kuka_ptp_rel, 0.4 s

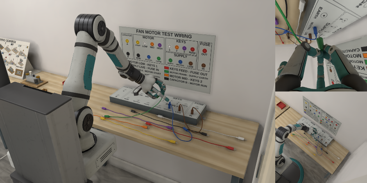R joints -8 26 115 -82 44 103, 649 -88 143, 47 -62 -62, 67 -20 71, 0, tips 0 -4 132, 10 -3 148, 5 5 135, -6 5 134, -109 -36 131. Torso joints 604. Base. Camera -489 -626 814, 75 47 -46, 51 -86 -5

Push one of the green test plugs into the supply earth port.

PTP_REL {A1 0.25, A2 5.55, A3 -2.22, A4 -5.28, A5 0.80, A6 4.76}
GRIP(7.1)
